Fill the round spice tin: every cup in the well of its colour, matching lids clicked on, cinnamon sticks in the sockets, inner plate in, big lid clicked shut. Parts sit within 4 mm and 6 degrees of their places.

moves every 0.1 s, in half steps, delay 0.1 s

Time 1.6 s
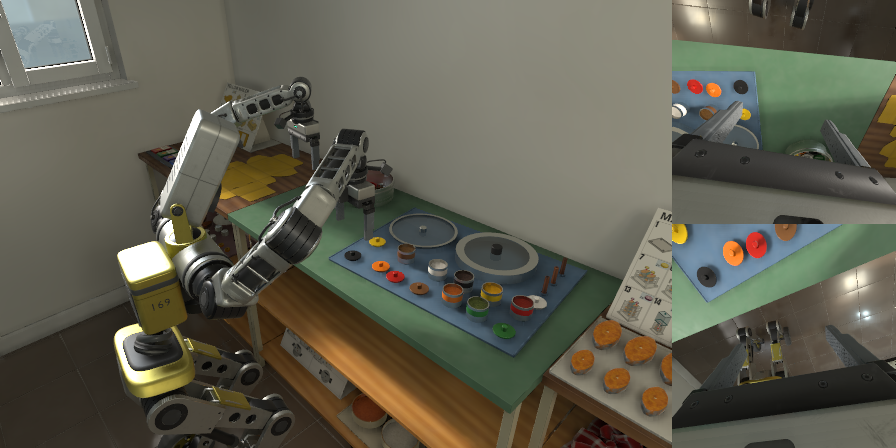C530 R505645496500600500555500416110e476611433 L470634578500600500445500584110e403604575

hold
R500496500 L500496500
R500484500e500484500 L500484500e500484500
R500470500e500468500 L500470500e500468500
R500458500e500458500 L500458500e500460500
R500450500e499456503 L500450500e506460498
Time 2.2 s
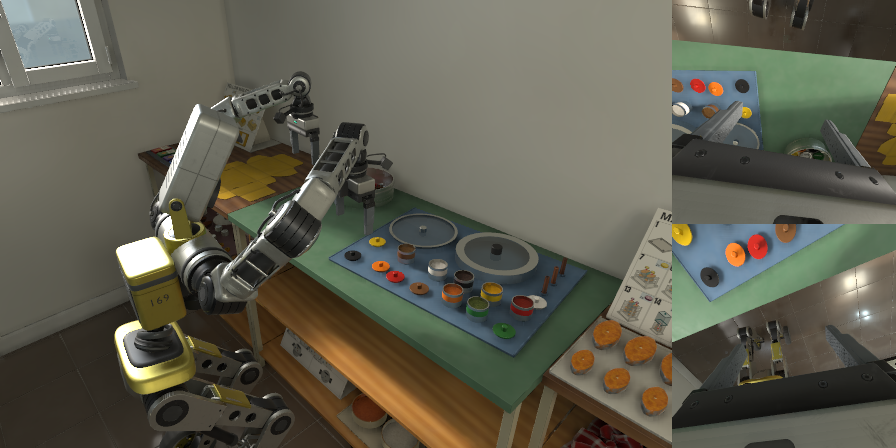C530 R505641496500600500555500416110e476608434 L470630578500600500445500584110e403600575

R500448500e499456503 L500450500e506460498
R500456500e498458501 L500456500e502460499
R500462500e500460500 L500460500e500460500
R500462500e500460500 L500462500e500460500
R500462500e502462499 L500462500e498460501
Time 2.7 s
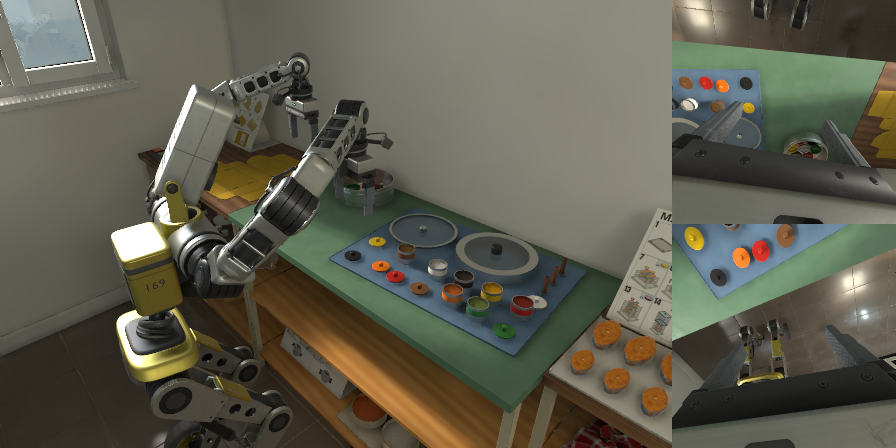C530 R505629496500600500555500416110e476596434 L470617578500600500445500584110e404590575

R500462500e500460500 L500462500e498458501
R500460500e500458500 L500460500e500458500
R500458500e500458500 L500460500e500458500
R500464500e501460497 L500466500e497458503
R500478500e502470495 L500478500e495464504
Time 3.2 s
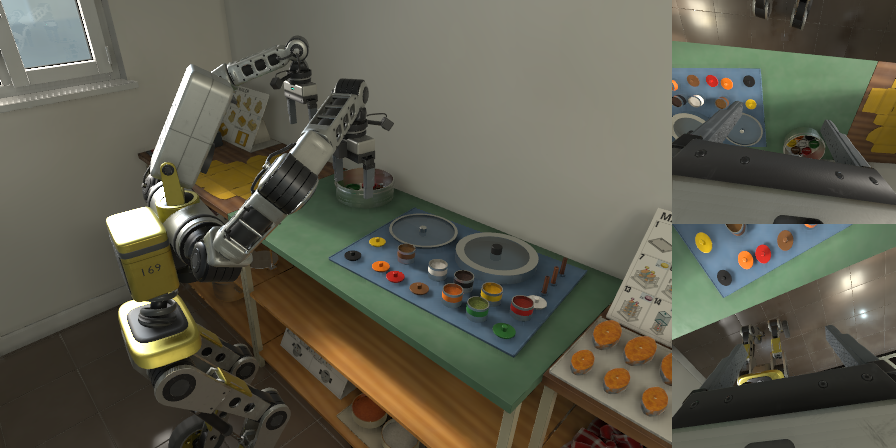C530 R505617496500600500555500416110e476585434 L470605578500600500445500584110e403578575

Le496482502
hold
hold
hold
hold
B502500499
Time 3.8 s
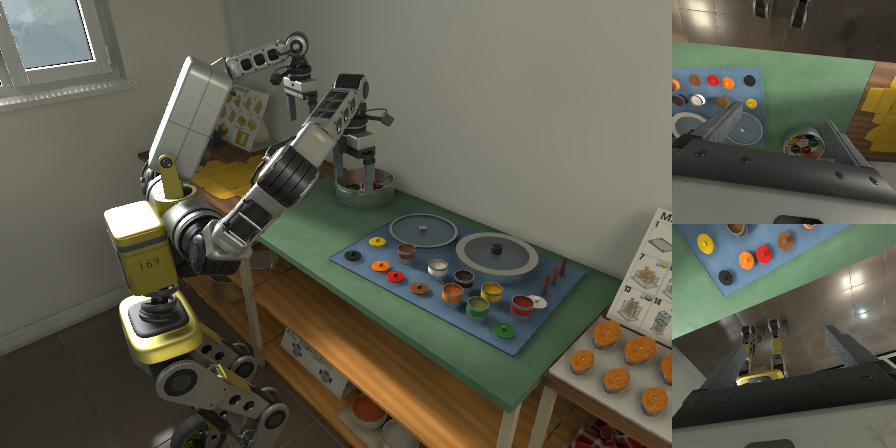C530 R505615496500600500555500416110e476581433 L470604578500600500445500584110e403574575

B512500494
B528500486
B540499479
B544499477
L502500499 B538499480
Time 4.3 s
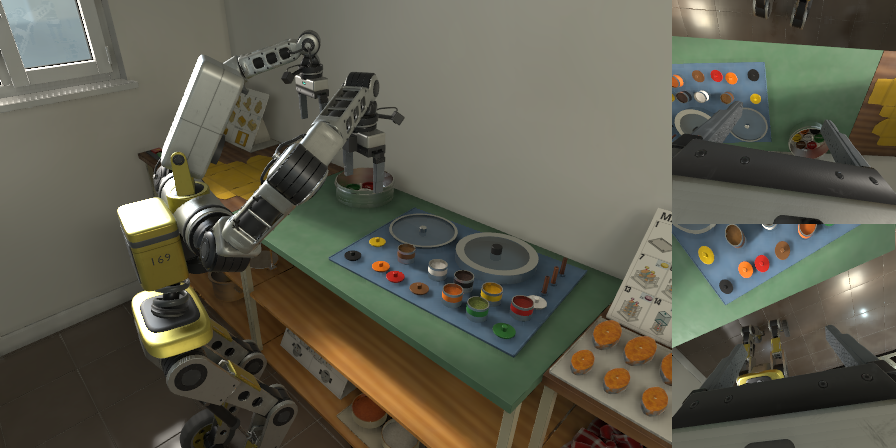C530 R510615497500600500552500415110e482581436 L478603580500600500448500585110e414574580

B523500488
B507500495
B499500494
B498500487
B499500478
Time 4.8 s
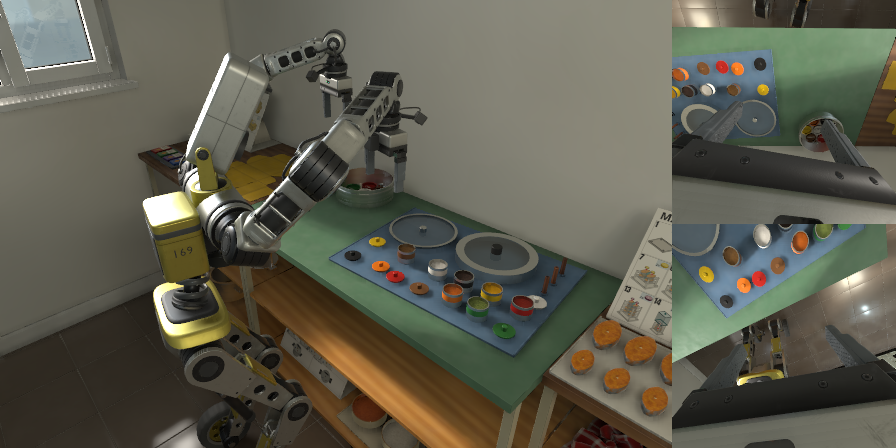C530 R522615498500600500547500412110e489581437 L495604582500600500452500588110e428574584

B500500470
R499500498 B500500463
B500500456
L502500499 B500500450
B501500444
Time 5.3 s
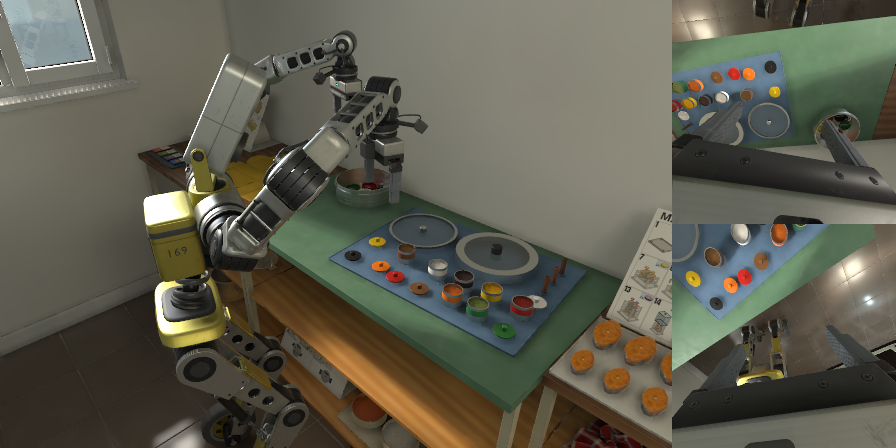C530 R520615486500600500538500408110e479581428 L502604573500600500462500592110e436574581

R499500498 B501500438
L499500498 B500500433
B500500429
L499498498 B500500425
B500500422
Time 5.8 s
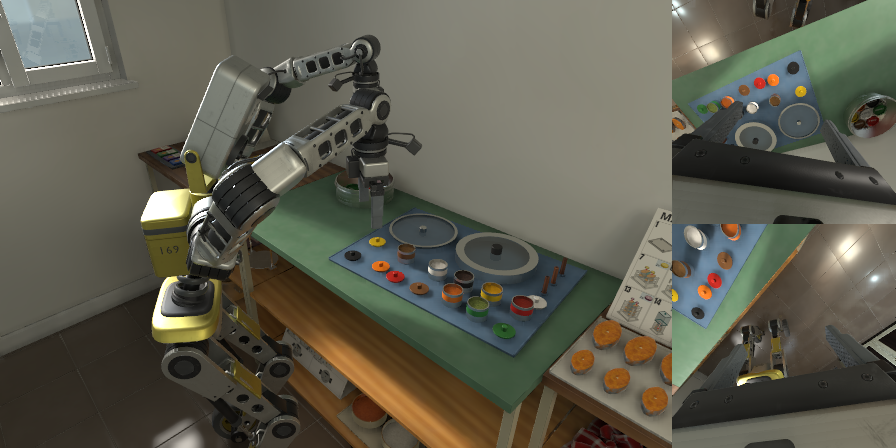C530 R511615457500600500513500401110e458581413 L516604546500600500486500599110e453574572

B500500419
B500500418
B500500417
B500500417
B500500417
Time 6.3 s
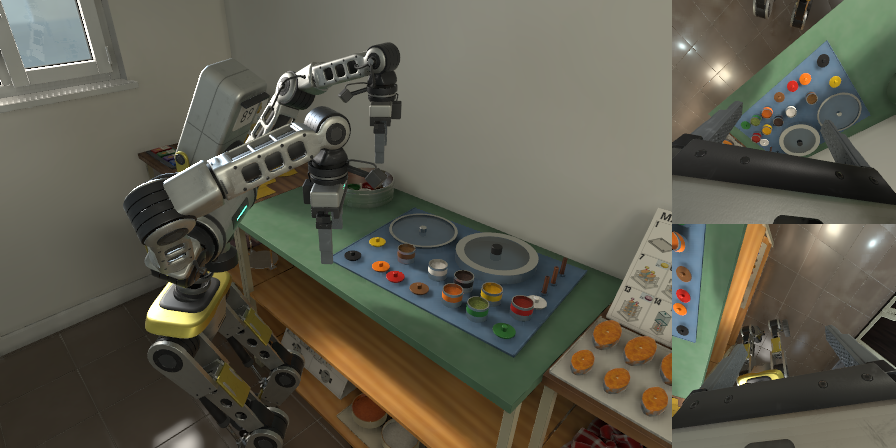C530 R494615431500600500486500401110e427581402 L522604515500600500514500599110e471574555

B500500418
B500500420
B500500423
B500500427
B500500431
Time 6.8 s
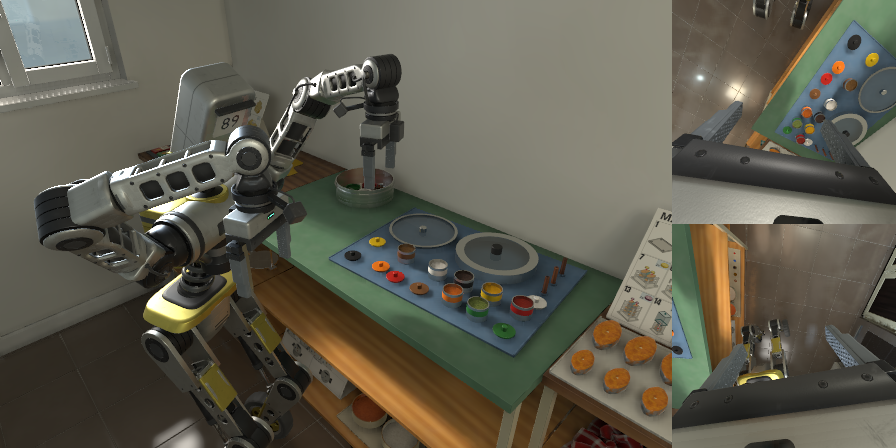C530 R466615408500600500456500410110e394581400 L519604479500600500543500590110e482574533

B500500436
B500500441
B500500447
L501500502 B500500453
B500500460
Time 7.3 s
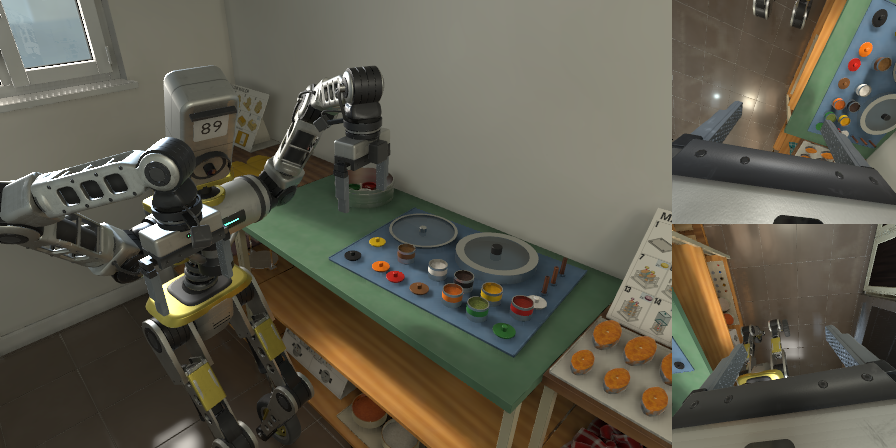C530 R438615396500600500434500425110e370581406 L508604451500600500566500576110e486574515

B500500467
B500500474
R502500499 B500500482
B500500490
R503500501 L503500501
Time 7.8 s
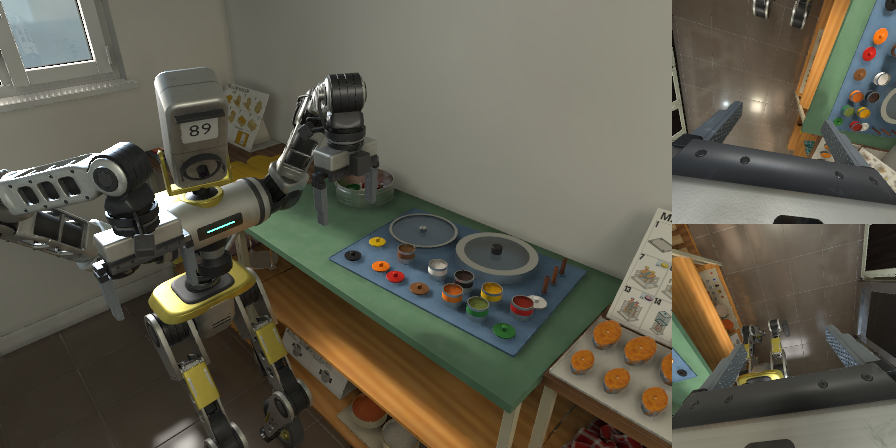C530 R425615393500600500426500432110e358581411 L501604440500600500574500568110e487574506

hold
L501500502
hold
hold
L510510509500494500500
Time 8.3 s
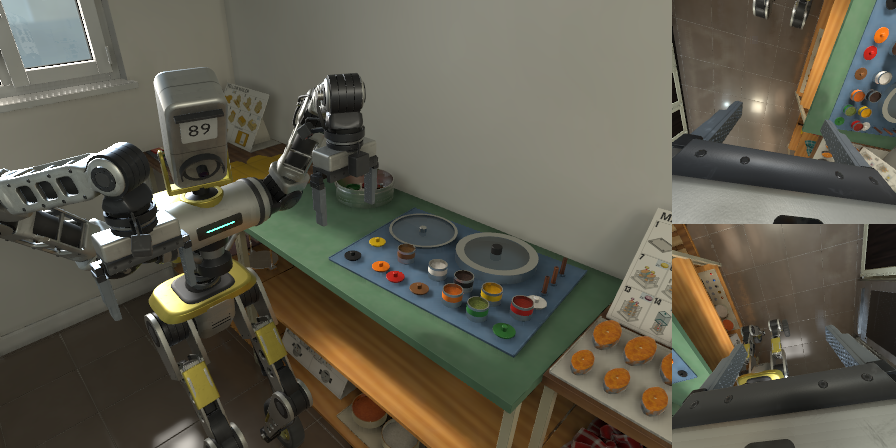C530 R425615393500600500426500433110e358581412 L501604439500600500574500567110e487574506

L521520519500486500500e531504526
L536532533500476500500e550510542
L546542542500468500500e558516551
L552548546500464500500e555518557
L555550548500462500500e552520556
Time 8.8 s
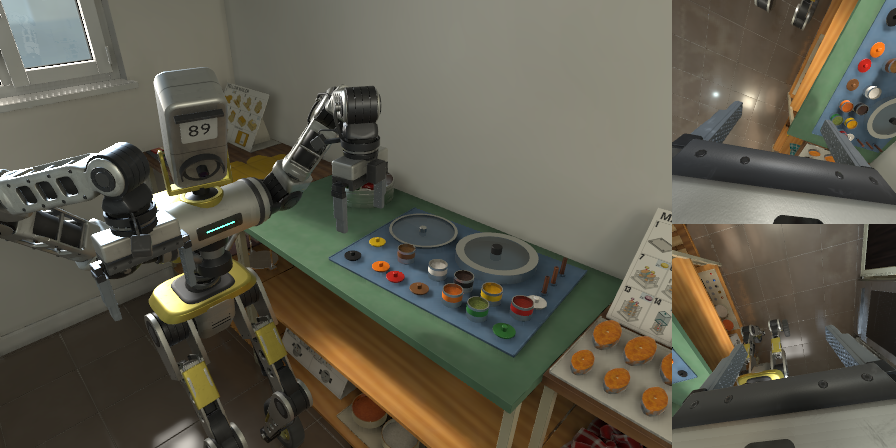C530 R425615393500600500426500433110e358581412 L509612447500600500559500581110e496576514

L556550550500462500500e549524555
L557552552500462500500e547530554
L556552550500462500500e544534553
L554552551500462500462e536532550
L556552550500460500500e536538550
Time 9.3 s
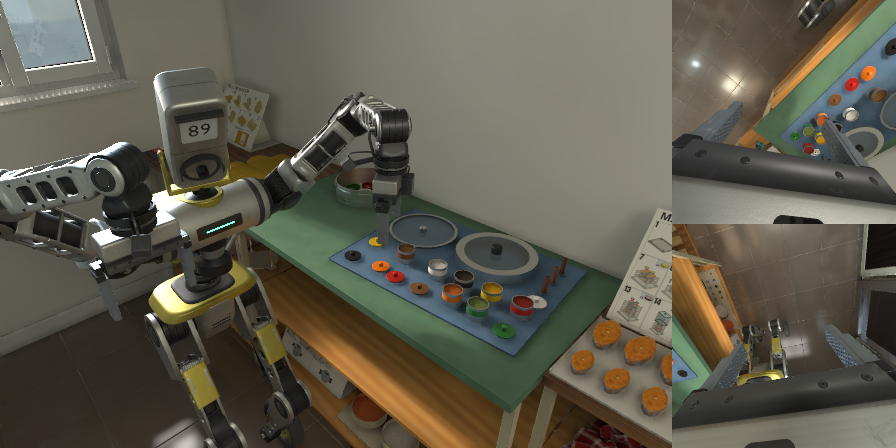C530 R425615393500600500426500433110e358581412 L524626461500600500527500596109e509583529

L556552550500460500500e535540546
L556552550500462500500e535546546
L557552552500462500500
L556552550500462500500e524544542
L556552550502462499500e523546538
